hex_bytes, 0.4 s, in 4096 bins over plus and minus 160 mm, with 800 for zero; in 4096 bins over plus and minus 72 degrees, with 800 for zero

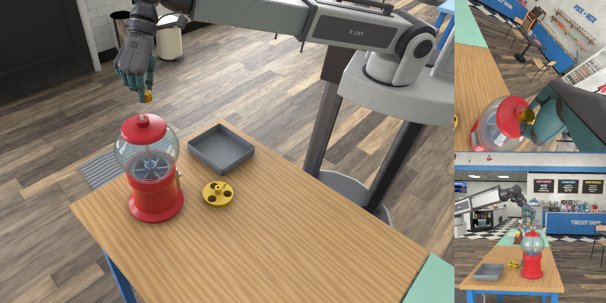R -185 451 679, 0 100 0, -25 0 -97, 7, tips 15 27 122, 15 65 123, 7 33 70, -8 29 64, -17 31 57. Base. Camera 835, 2 68 73, 100 -3 0

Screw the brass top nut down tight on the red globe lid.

8079448988007F5794FFF800800800800800800800800800800800800800800800800800800
